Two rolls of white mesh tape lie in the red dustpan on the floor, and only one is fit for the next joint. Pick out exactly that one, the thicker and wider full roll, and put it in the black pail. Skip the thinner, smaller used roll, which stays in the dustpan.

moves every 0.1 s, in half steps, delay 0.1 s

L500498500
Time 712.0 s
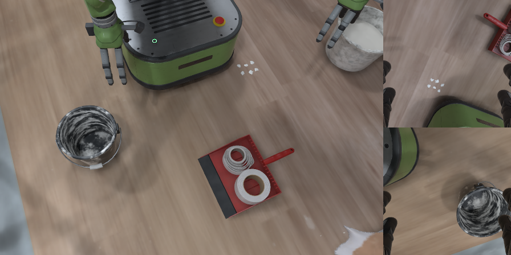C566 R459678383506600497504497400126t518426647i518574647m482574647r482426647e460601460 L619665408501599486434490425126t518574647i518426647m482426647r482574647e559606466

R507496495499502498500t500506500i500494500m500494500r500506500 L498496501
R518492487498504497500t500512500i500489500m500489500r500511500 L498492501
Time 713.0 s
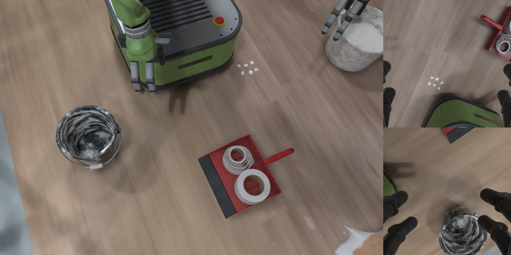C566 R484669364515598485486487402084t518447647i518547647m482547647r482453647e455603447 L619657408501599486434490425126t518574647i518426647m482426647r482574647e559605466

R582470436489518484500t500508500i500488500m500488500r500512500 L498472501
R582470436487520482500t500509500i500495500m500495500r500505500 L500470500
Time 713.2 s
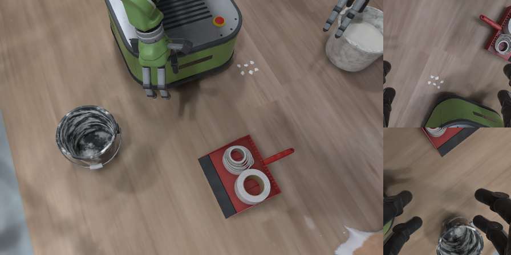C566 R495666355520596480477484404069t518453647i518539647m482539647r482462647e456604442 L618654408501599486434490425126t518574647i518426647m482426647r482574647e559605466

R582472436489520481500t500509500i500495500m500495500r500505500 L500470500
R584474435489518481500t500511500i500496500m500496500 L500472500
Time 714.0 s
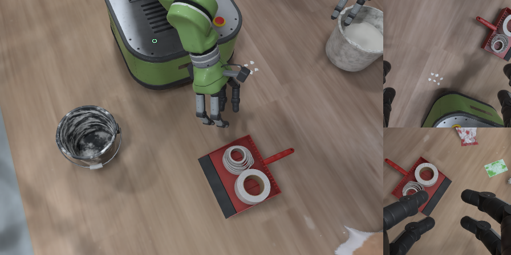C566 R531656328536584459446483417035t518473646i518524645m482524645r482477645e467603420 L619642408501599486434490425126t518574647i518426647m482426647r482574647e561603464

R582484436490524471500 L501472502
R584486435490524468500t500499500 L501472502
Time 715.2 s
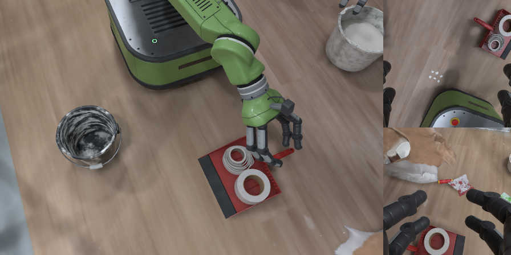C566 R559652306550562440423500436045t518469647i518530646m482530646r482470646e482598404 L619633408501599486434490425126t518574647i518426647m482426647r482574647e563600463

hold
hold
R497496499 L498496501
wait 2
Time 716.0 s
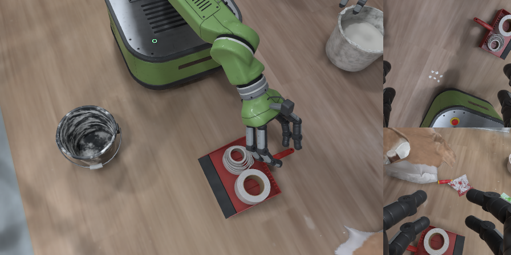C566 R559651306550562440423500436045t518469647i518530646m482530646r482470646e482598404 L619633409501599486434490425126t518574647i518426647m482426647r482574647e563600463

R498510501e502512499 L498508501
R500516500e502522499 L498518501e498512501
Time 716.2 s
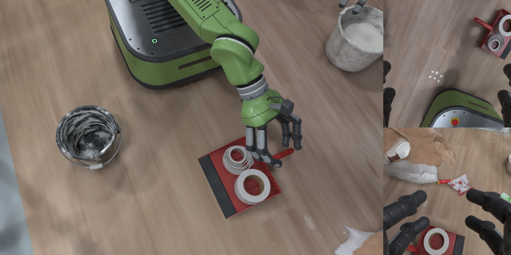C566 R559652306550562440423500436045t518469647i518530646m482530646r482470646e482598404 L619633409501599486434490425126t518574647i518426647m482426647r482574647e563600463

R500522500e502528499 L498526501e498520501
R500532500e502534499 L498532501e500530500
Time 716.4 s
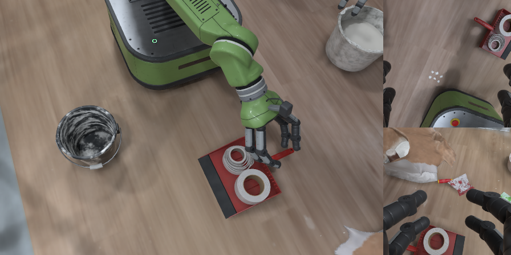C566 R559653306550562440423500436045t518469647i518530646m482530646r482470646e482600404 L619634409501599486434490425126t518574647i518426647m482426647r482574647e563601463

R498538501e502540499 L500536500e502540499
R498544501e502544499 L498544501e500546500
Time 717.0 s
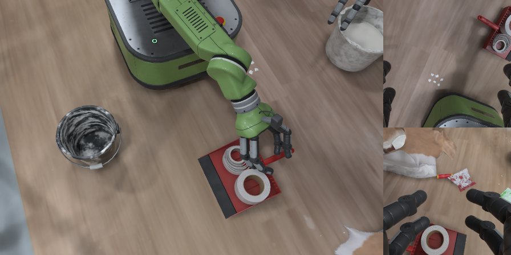C566 R559668306550562440423500436045t518469647i518530646m482530646r482470646e482613404 L619649409501599486434490425126t518574647i518426647m482426647r482574647e562614463

R498544501e500546500 L498544501e500546500
R498544501e500544500 L498544501e500546500
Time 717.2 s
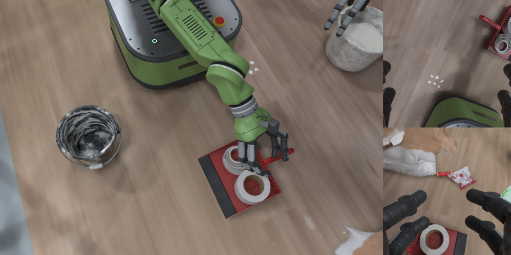C566 R559672305550562439423500436045t518469647i518530646m482530646r482470646e482618404 L619653408501599486434490425126t518574647i518426647m482426647r482574647e562619463

R498544501e502544499 L500542500e502546499
R498544501e502544499 L500544500e500544500
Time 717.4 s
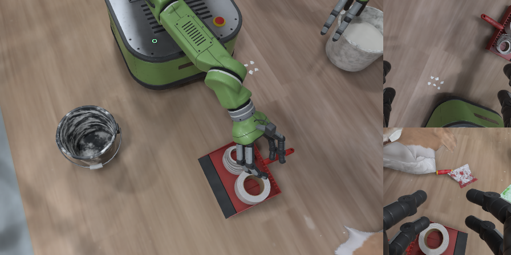C566 R559678306550562440423500436045t518469647i518530646m482530646r482470646e482623404 L618659409501599486434490425126t518574647i518426647m482426647r482574647e562624463

R498542501e500544500 L498542501e500542500
R500542500e502544499 L498544501e500544500
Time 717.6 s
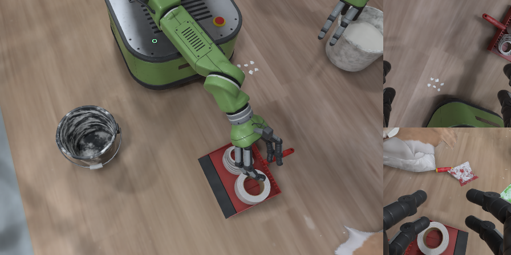C566 R559683306550562440423500436045t518469647i518530646m482530646r482470646e482628404 L619664408501599486434490425126t518574647i518426647m482426647r482574647e562629463

R500542500e502544499 L498540501e502546499
R500544500e502546499 L500542500e502546499
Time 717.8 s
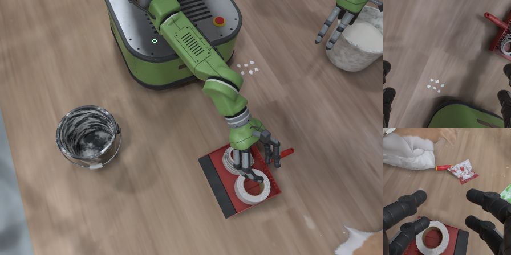C566 R559687306550562440423500436045t518469647i518530646m482530646r482470646e482632404 L619668409501599486434490425126t518574647i518426647m482426647r482574647e562633463

R498544501e500546500 L500544500e500546500
R498544501e500546500 L498546501e500546500
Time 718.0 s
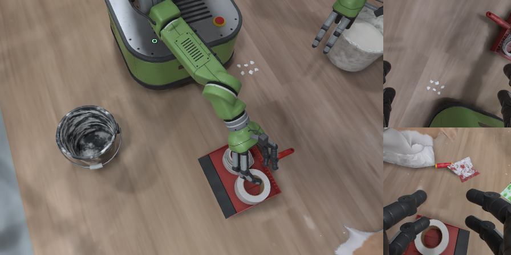C566 R559690305550562440423500436045t518469647i518530646m482530646r482470646e482637404 L618672409501599486434490425126t518574647i518426647m482426647r482574647e562638463

R498544501e500544500 L498544501e500546500
R500542500e502544499 L498542501e500544500
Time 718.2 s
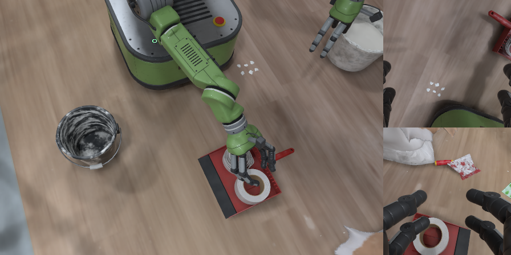C566 R559696306550562440423500436045t518469647i518530646m482530646r482470646e482642404 L619678409501599486434490425126t518574647i518426647m482426647r482574647e562643463

R500544500e502544499 L500544500e500544500
R500542500e502544499 L500542500e502544499
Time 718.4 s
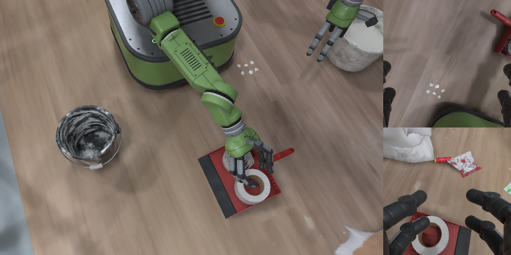C566 R559701306550562440423500436045t518469647i518530646m482530646r482470646e482646404 L618682409501599486434490425126t518574647i518426647m482426647r482574647e562647463

R498544501e500544500 L500542500e502546499
R498540501e500544500 L500540500e500544500
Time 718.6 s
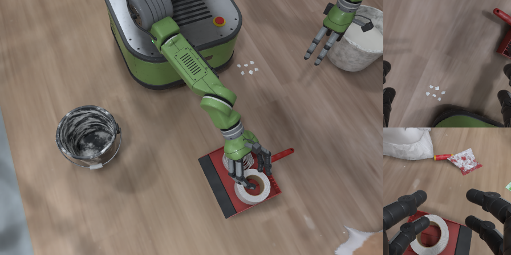C566 R559706306550562440423500436045t518469647i518530646m482530646r482470646e482651404 L618687409501599486434490425126t518574647i518426647m482426647r482574647e562652463

R498542501e500544500 L498542501e500544500
R500542500e502544499 L498544501e500544500
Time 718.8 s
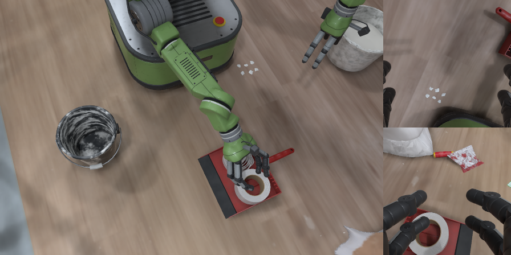C566 R559710306550562440423500436045t518469647i518530646m482530646r482470646e482656404 L619692408501599486434490425126t518574647i518426647m482426647r482574647e562657463

R500544500e502544499 L500544500e500546500
R500542500e500544500 L500542500e500544500
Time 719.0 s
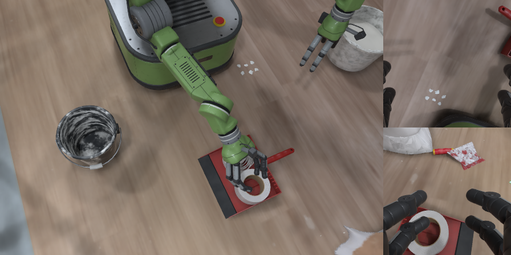C566 R559715306550562440423500436045t518469647i518530646m482530646r482470646e482660404 L618696409501599486434490425126t518574647i518426647m482426647r482574647e562661463

R498544501e500544500 L500542500e500544500
R500540500e500544500 L498542501e500544500
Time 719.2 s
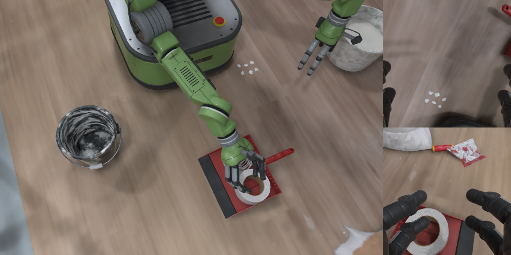C566 R559720306550562440423500436045t518469647i518530646m482530646r482470646e482665404 L619701408501599486434490425126t518574647i518426647m482426647r482574647e562666463

R500544500e500544500 L498542501e500546500
R500544500e502544499 L498544501e500546500
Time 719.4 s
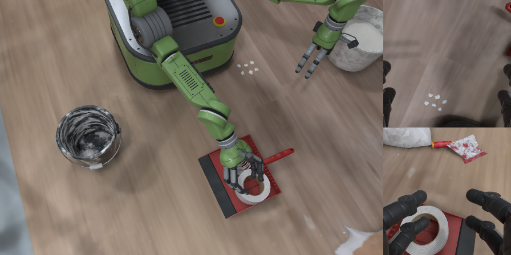C566 R559724306550562440423500436045t518469647i518530646m482530646r482470646e482670404 L619706409501599486434490425126t518574647i518426647m482426647r482574647e562671463

R498544501e500544500 L500544500e500544500
R500540500e500544500 L500542500e500542500
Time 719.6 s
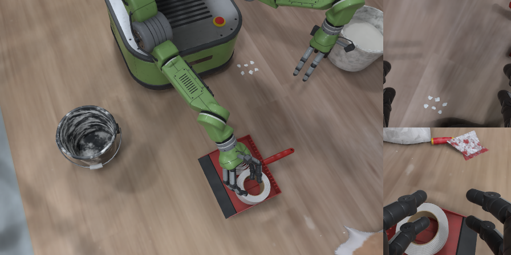C566 R559728306550562440423500436045t518469647i518530646m482530646r482470646e482674404 L618709409501599486434490425126t518574647i518426647m482426647r482574647e562675463

R500540500e500544500 L500540500e502544499
R500536500e500544500 L500536500e502544499
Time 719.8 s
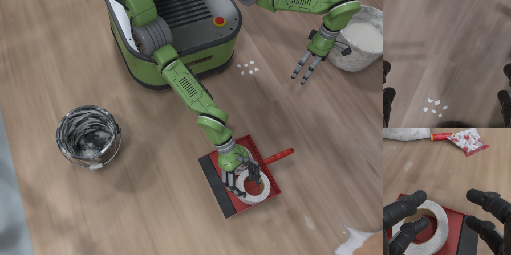C566 R559733306550562440423500436045t518469647i518530646m482530646r482470646e482679404 L618715409501599486434490425126t518574647i518426647m482426647r482574647e562680463

R498530501e499544503 L500530500e503540498
R498524501e498534501 L498524501e502530499
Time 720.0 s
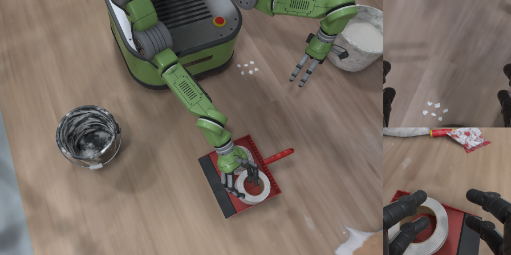C566 R559738306550562440423500436045t518469647i518530646m482530646r482470646e482683404 L619719408501599486434490425126t518574647i518426647m482426647r482574647e563684463

R500516500e500520500 L500516500e500518500
Re502508499 Le500508500
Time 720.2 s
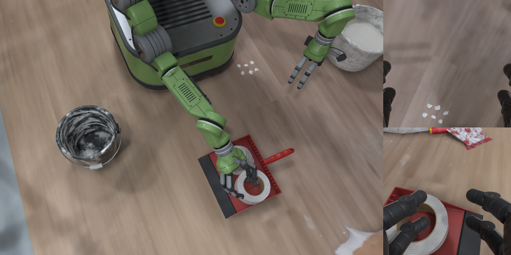C566 R559740306550562440423500436045t518469647i518530646m482530646r482470646e481688404 L618721409501599486434490425126t518574647i518426647m482426647r482574647e563688463

L500502500
hold
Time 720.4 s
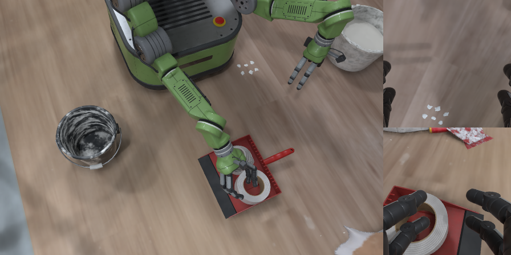C566 R559741306550562440423500436045t518469647i518530646m482530646r482470646e482689404 L619723409501599486434490425126t518574647i518426647m482426647r482574647e563689463

hold
R509512499
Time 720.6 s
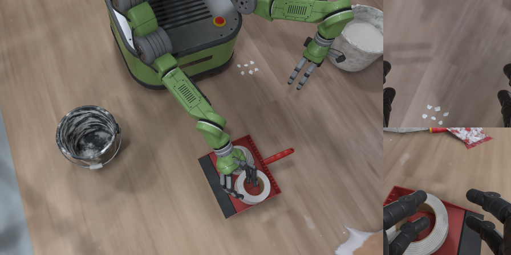C566 R559741306550562440423500436045t518469647i518530646m482530646r482470646e482689404 L619723408501599486434490425126t518574647i518426647m482426647r482574647e563689463

R518526497
R523540494
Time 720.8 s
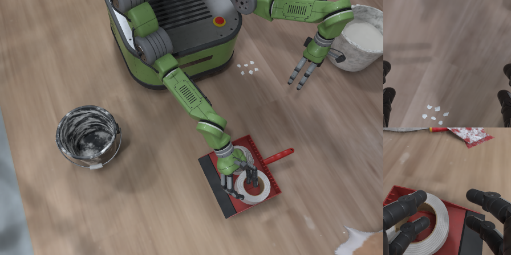C566 R560743305550562440423500436045t518469647i518530646m482530646r482470646e482688403 L619723408501599486434490425126t518574647i518426647m482426647r482574647e563689463

R523550491
R519552489
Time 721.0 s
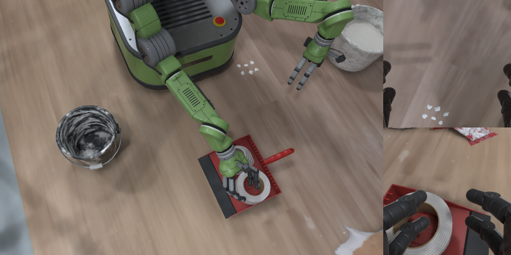C566 R562746305550562440423500436045t518469647i518530646m482530646r482470646e484687401 L619723408501599486434490425126t518574647i518426647m482426647r482574647e563689463

R512548492
R507538495
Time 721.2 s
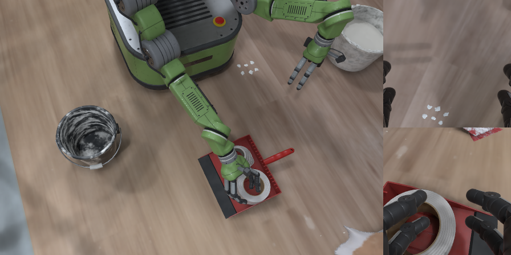C566 R564752304550562440423500436045t518469647i518530646m482530646r482470646e488685398 L619723408501599486434490425126t518574647i518426647m482426647r482574647e563689463

R503528498
R502518499
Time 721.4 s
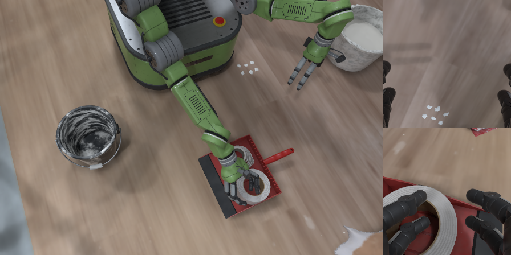C566 R565756303550562440423500436045t518469647i518530646m482530646r482470646e490682394 L619723408501599486434490425126t518574647i518426647m482426647r482574647e563689463

R499510498
R500504500
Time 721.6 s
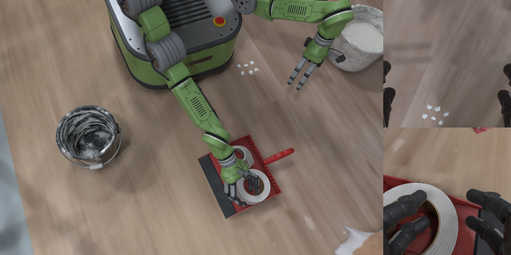C566 R565759303550562440423500436045t518469647i518530646m482530646r482470646e492681393 L619723408501599486434490425126t518574647i518426647m482426647r482574647e563689463

hold
hold
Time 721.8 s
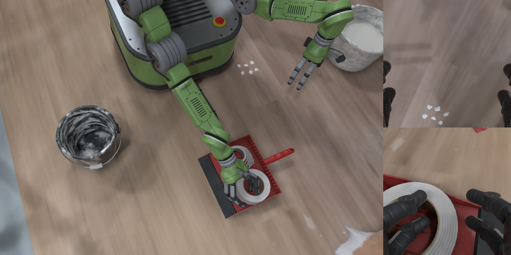C566 R565759303550562440423500436045t518469647i518530646m482530646r482470646e493680392 L619723408501599486434490425126t518574647i518426647m482426647r482574647e563689463

hold
Rt500515500i500492501m500494502r500507502
Rm500485496r500515496
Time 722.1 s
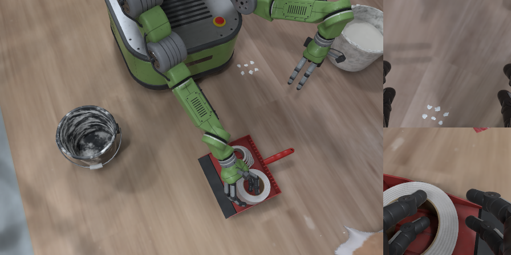C566 R565759303550562440423500436045t518470647i518530646m482530646r482470647e493680392 L619723408501599486434490425126t518574647i518426647m482426647r482574647e563689463

Rt500513500i500492501m500485496r500515496
Ri500491500m500486496r500514496
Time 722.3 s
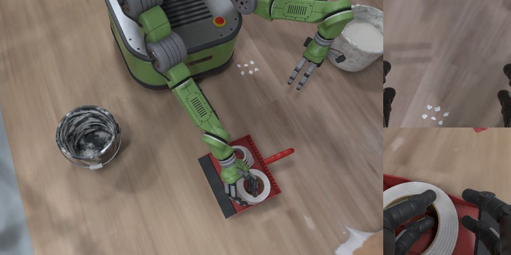C566 R565759303550562440423500436026t518482647i518524647m482521645r482479646e493680392 L619723408501599486434490425126t518574647i518426647m482426647r482574647e563689463

Ri500491500m500486495r500514495
Ri500493499r500514494
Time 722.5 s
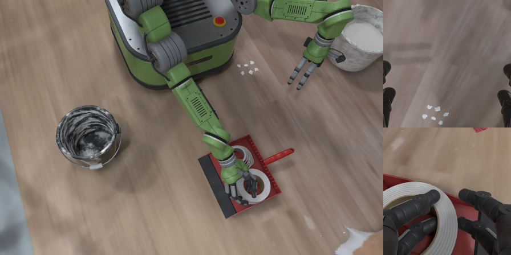C566 R565759303550562440423500436019t518485647i518520647m482518644r482483644e493680392 L619723408501599486434490425126t518574647i518426647m482426647r482574647e563689463

Rm500487494r500513494
hold
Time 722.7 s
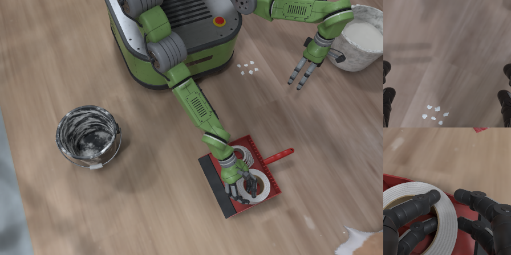C566 R565760303550562440423500436014t518485647i518515647m482518644r482483644e493680392 L619723408501599486434490425126t518574647i518426647m482426647r482574647e563689463

hold
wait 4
R500492500e502494499 L498494501
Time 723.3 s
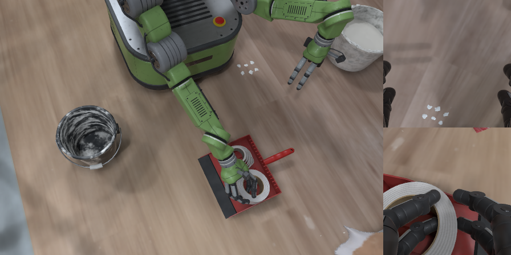C566 R565759303550562440423500436014t518485647i518515647m482517643r482484643e493680392 L619723408501599486434490425126t518574647i518426647m482426647r482574647e563689463

R500478500e502482499 L498480501e500482500
R500462500e502464499 L500464500e500466500
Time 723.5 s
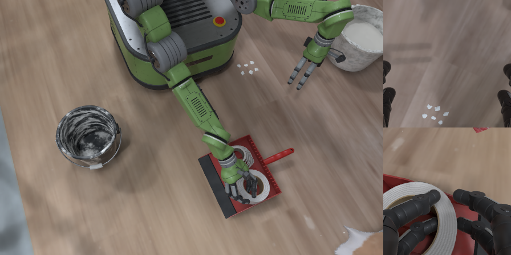C566 R565759303550562440423500436014t518485647i518515647m482517643r482484644e493680392 L618722409501599486434490425126t518574647i518426647m482426647r482574647e563688463

R500452500e502454499 L500454500e500456500
R500454500e503454498 L500456500e500458500
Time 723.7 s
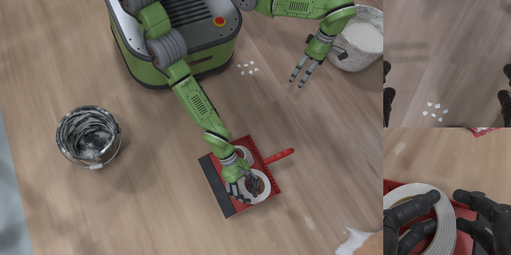C566 R565754303550562440423500436014t518485647i518515647m482516643r482483644e493677392 L618718408501599486434490425126t518574647i518426647m482426647r482574647e563685463

R500468500e502468499 L500470500e500470500
Re502484499 L500486500
